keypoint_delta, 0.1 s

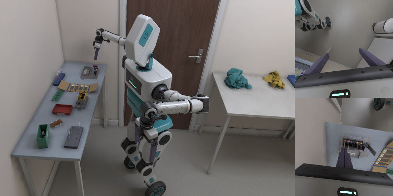R -395 1131 2078, -21 98 1, -2 1 -100, 0. L 56 950 836, 0 100 0, 52 0 -85, 128. Base. Camera 1262, 4 60 80, 100 -7 0

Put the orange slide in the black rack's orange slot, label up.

R500505499499500500499500500 B500500500
